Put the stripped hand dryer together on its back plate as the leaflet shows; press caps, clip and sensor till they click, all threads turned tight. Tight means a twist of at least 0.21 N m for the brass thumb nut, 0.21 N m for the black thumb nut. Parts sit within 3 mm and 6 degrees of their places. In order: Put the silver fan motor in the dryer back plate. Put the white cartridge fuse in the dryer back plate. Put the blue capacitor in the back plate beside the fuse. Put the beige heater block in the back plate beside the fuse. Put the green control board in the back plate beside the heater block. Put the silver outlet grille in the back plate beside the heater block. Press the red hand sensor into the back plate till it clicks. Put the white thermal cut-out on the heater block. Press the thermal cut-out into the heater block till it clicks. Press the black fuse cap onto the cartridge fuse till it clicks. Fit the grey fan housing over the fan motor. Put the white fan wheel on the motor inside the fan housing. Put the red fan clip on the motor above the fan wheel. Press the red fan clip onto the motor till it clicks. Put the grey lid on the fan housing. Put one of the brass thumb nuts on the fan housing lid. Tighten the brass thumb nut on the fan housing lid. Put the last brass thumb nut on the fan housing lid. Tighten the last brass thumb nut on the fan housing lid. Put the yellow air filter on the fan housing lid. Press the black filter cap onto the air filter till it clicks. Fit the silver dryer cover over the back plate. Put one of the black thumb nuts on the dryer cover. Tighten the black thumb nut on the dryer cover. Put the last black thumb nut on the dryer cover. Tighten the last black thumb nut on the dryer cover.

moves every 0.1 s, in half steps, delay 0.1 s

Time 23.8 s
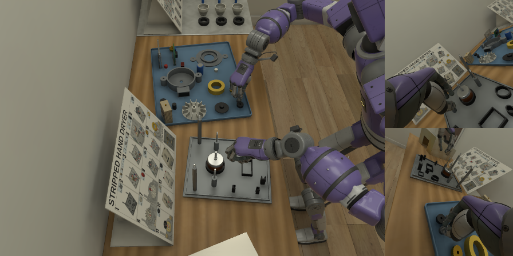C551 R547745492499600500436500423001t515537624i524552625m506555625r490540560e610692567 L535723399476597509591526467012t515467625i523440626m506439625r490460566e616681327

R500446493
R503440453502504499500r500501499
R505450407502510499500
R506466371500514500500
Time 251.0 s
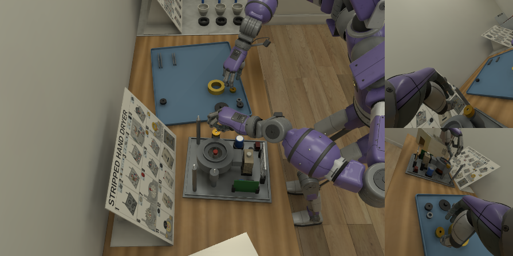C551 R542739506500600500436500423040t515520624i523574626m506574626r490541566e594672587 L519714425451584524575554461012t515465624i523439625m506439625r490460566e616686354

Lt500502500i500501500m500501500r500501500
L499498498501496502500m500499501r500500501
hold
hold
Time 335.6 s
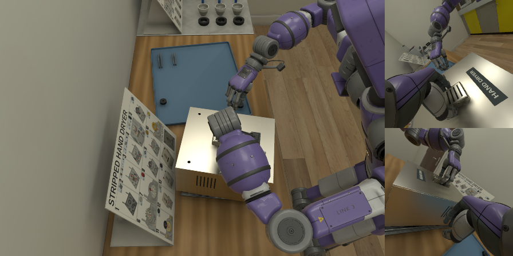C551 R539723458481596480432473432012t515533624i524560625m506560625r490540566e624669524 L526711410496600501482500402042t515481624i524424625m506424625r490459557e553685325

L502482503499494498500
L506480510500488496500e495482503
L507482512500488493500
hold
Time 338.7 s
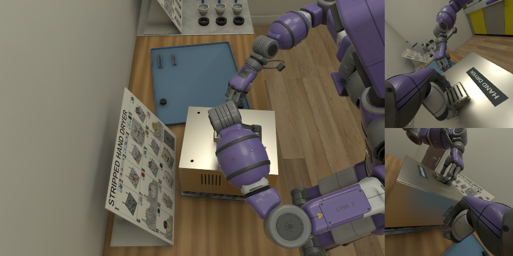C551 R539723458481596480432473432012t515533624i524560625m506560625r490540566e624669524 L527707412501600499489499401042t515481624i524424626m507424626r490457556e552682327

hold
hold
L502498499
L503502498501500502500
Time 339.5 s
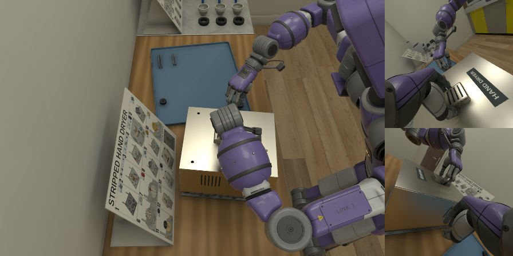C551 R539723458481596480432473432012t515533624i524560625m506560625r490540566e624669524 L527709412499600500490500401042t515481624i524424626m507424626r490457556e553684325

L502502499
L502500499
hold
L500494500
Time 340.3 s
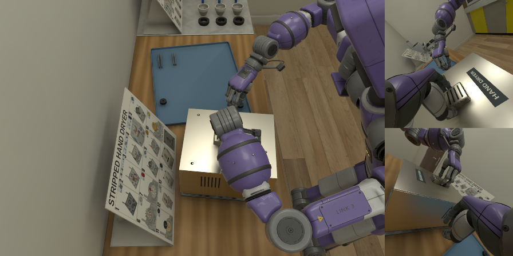C551 R539723458481596480432473432012t515533624i524560625m506560625r490540566e624669524 L527711412499600500490500401042t515481624i524424626m507424626r490457556e553685325

hold
L503492501
hold
Lt504464488m498520493
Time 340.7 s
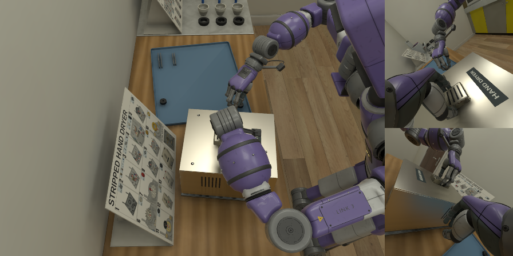C551 R539723458481596480432473432012t515533624i524560625m506560625r490540566e624669524 L527711412500600500490500401042t515481624i524424626m507424626r490457556e553685325

hold
hold
L500500500
L500508500
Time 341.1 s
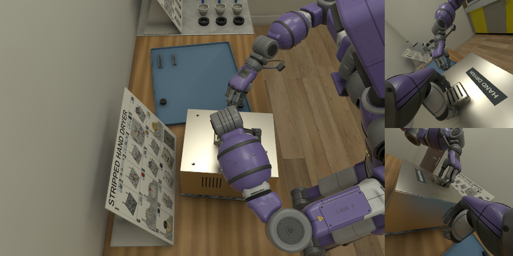C551 R539723458481596480432473432012t515533624i524560625m506560625r490540566e624669524 L527711412499600500490500401042t516481624i523424626m505425626r490457556e553685325

L500510500
L502504499
hold
hold
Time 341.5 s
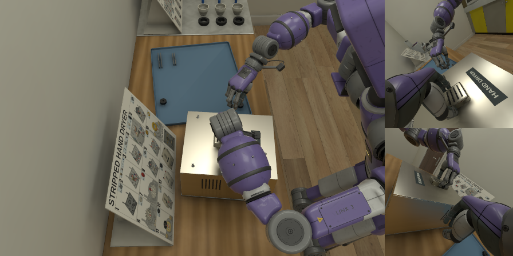C551 R539723458481596480432473432012t515533624i524560625m506560625r490540566e624669524 L527714412499600500489500401042t516481624i523424625m505425626r490457556e554686325

L501494502
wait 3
L500500500t501481496i500510498m500510497
Lt500499500i500500501m500501500
Lt500501500i500499500m500499500
Lt500501500i500498500m500498500
Lt500501500i500498500m500498500
Lt500501500i500497500m500497500
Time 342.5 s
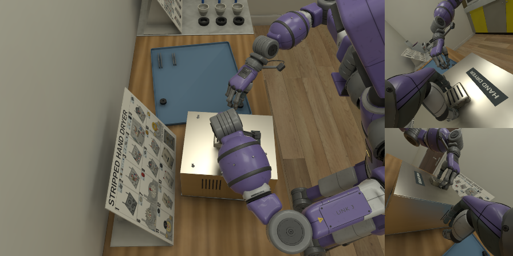C551 R539723458481596480432473432012t515533624i524560625m506560625r490540566e624669524 L527713412499600500490500401047t516485625i523422626m505422626r490457556e554686325

Lt500508499i500492499m500493499r500502504
Lt500507499i500494499m501494499r500501505
Lt500504500i500498500m501497500r500501505
Lm501500500r500501505
R489500505502508499500t500499500i500501500m500501500 L500486500r500501505
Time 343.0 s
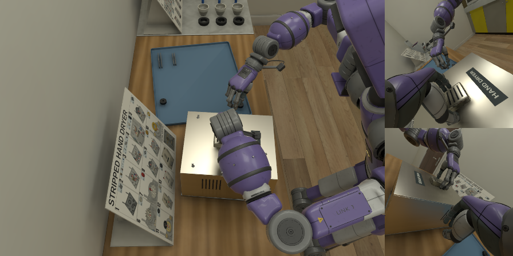C551 R539723458481596480432473432012t515533624i524560625m506560625r490540566e624669524 L527714412499600500490500401060t515491624i523416625m506416625r490458561e554686325

R468502513502522496500 L500462500t500499500r500501504
R447504522503538493500t500497500i500503500m500502500 L497446495504494502500t500497500m500501500
R433504528502552492500i500502500 L489450486508482502500t500490499i500504499m500504499r500500499
R425504531502558492500t500497500i500503500m500503500 L482466476514470503500t499495500i500504500m500504500r500500501e514492455
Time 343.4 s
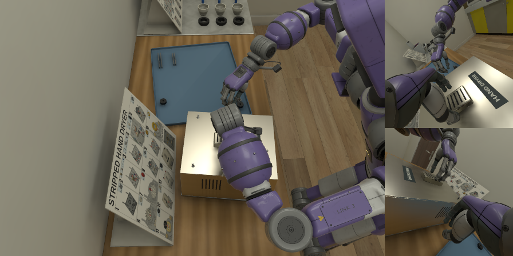C551 R533724461481597484422476442015t515532624i524561625m506562625r490540566e620669524 L527707412499600501491501400058t516490624i523417626m506417625r490460566e553683325

R420502534503560493500 L479482471517462504500t500490499i500505499m500506499r500500499
R420502534505560492500t500497500i500503500m500503500 L478492469519458504500t500500501i500502500m500501500r500500501
R420504534504560491500e420490482 L476496470521458503500t500497500i500502500m500502500
R420506534502560492500t500497500i500503500m500503500 L478498469519458504500t501489498i500507500m500506499r500500498
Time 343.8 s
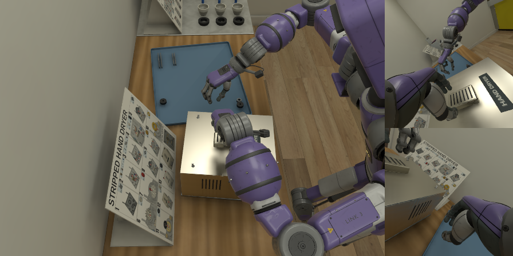C551 R517725468483598493404482478021t515529624i524565625m506565625r490540566e607669522 L523702407495599511516512402044t515481624i523422625m506422625r490460565e557684315

R416506536502562492500 L478500469519458507500t500498500i500504500m500504500r500501500
R418510535502562492500t500497500i500503500m500503500 L478500469520458509500t500499501i500504501m500504501r500500501
R420508534502560492500 L479500471518458510500t499502501i501500500m500499501r500500501
R420510534499560491500t500496500i500503500m500503500 L479500471516458511500t500489498i500506499m500504499r500499499
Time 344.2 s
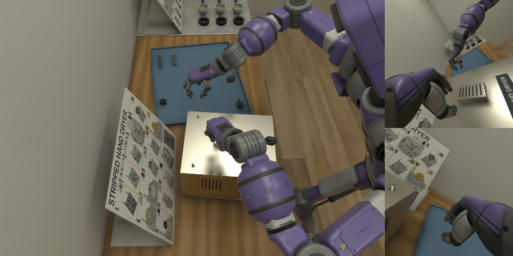C551 R501726475488599499403488519027t515526624i524568625m506568625r490540566e590667516 L518702401485596522543526414036t515477624i523427625m506426625r490460566e564688306

R420512534499560491500e412498440 L479500471516458511500t500498500i500503500m500502500r499500500
R419516537499560491500t500497500i500503500m500503500e414500431 L479500471515458512500t500497500i500504500m500504500r500500501
R421514536497560492500e415504421 L479502471513458513500i500503501m500504501r500500501
R423518535496558490500t501497500i500503500m500503500 L478500473512458516500t500497500i500505500m500504500
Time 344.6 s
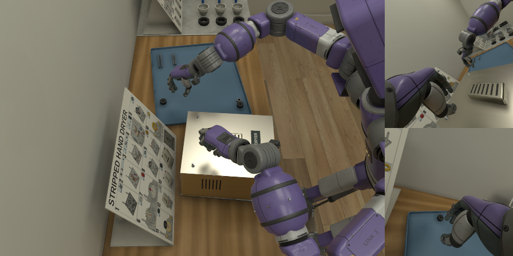C551 R487728481494600502415494553033t514523624i524571625m506571625r490540566e573668505 L514702396473592526561538431028t515473624i524431625m506429625r490460566e570692301

R428522532497554492500 L479502475511462514500t500497500i500505500m500505500
R442530528498544494500 L482500478511464514500t500497500i500506500m500505500
R466540517499528498500 L482500476511462514500t500497500m500505500
R487546506 L483500477511462514500t500497500m500504500
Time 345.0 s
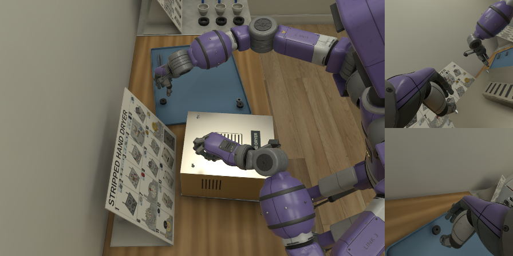C551 R471733488501600500445501583039t515520624i524574626m506574625r490540566e557671486 L508702390455586524574551456019t515470624i524437626m506435625r490460566e573699301

R499534503 L489500486506476510500t500495499i500504499m500503499r500500499
L495500496502490503500t501487496i499507497m500506497r500500497
L499500498t499500500i500501500m500501500r500501500
Lt500496499i500501500m500502500r500500499
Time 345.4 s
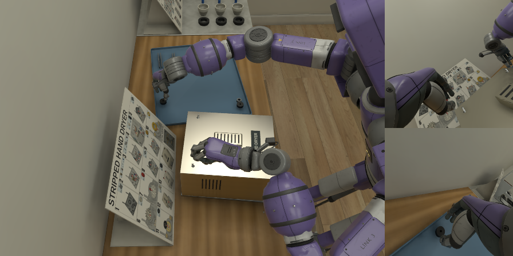C551 R469739489501600499449501586039t515520624i524574626m506574625r490540566e555675481 L506701386446582520577558473007t516463623i523443624m506441624r490460565e575705304

Lt501493498i499503499m500504499r500500497
Lt500504502i500497501m500498501r500500501
hold
Lr500500503
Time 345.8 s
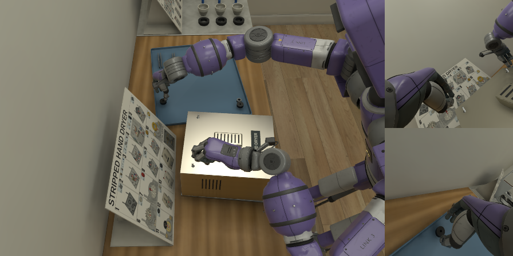C551 R469739489501600500449501586039t515520624i524574626m506574625r490540566e555675481 L506701386446582519577557473000t516458622i523444624m506444624r490460563e575705304

hold
Lt500501500
L498502501
hold
hold
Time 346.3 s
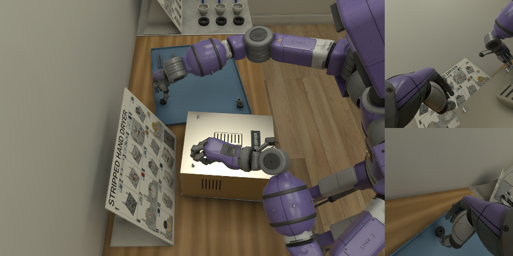C551 R469739489501600500449501586039t515520624i524574626m506574625r490540566e555675481 L506702386446582519577557473012t515467625i523440626m506440625r490460566e575705304

hold
R500516500
R500532500
R498542501
R498540501
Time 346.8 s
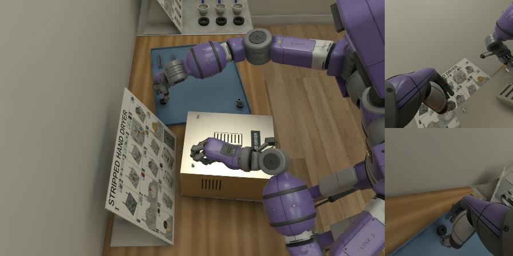C551 R469743489501600499449501586039t515520624i524574626m506574625r490540566e555677480 L506702386446582519577557473012t515467625i523440626m506440625r490460566e575705304

R501538502
R500530500501500502500
R500518500
R500508500
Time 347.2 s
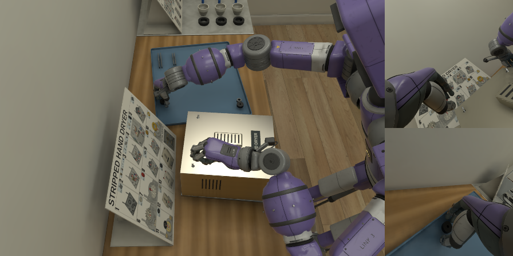C551 R469750490501600500449501586040t515520624i524574626m506574625r490540566e554681478 L506702386446582519577557473012t515467625i523440626m506440625r490460566e575705304

hold
Rt500503500i500497500m500498500
Rt500508500i500491500m500492500
Rt500511500i500488500m500489500
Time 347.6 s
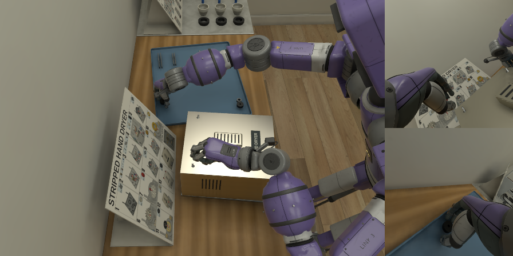C551 R469751490500600500449500586037t515521624i524572626m506573625r490540566e555682478 L506702386446582519577557473012t515467625i523440626m506440625r490460566e575705304

Rt500502500i500499500m500499500
Rt500506499i499497499m500498499r500500498
Rt500510497i499496498m500496498r500500497
Rt501511498i499494499r500500497
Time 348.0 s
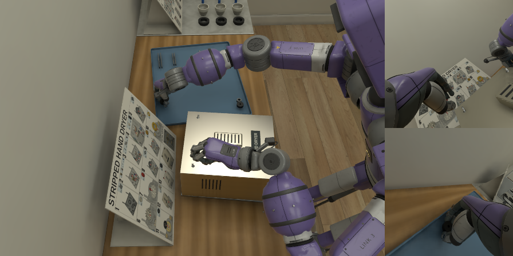C551 R469751489500600500449500586023t515529624i524566625m506567625r490540565e555682478 L506702386446582519577557473012t515467625i523440626m506440625r490460566e575705304

Rr500500497
Rr500500497
Ri499494499m500494499r500500497
Rt500509498r500501497
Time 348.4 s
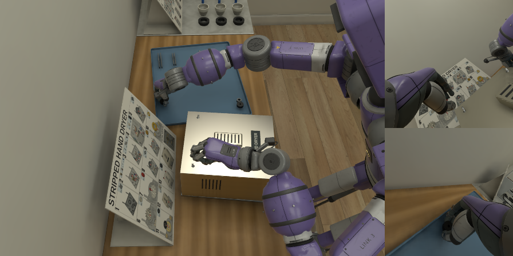C551 R469751490500600500449500586021t516530624i523565625m507566625r490540561e555682478 L506702386446582519577557473012t515467625i523440626m506440625r490460566e575705304

R500496500r500501497
R502474499
R502448496500494500500t501511497r500501498e505464527
R512428481500476500500e521448555
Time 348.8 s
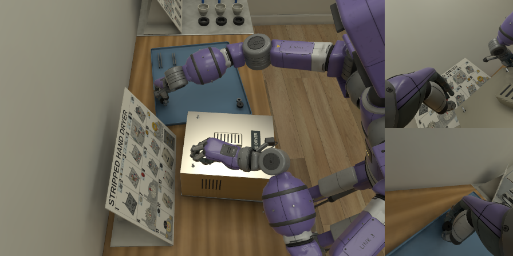C551 R469748489500600500449500586020t515529624i523564626m507565625r490541558e555681479 L505702386446582519577557473012t515467625i523440626m506440625r490460566e575705304

R526424462499456498500
R536426451499442498500i500495498m499495498r500501499
R536432451499438498500
R534434450499438498500
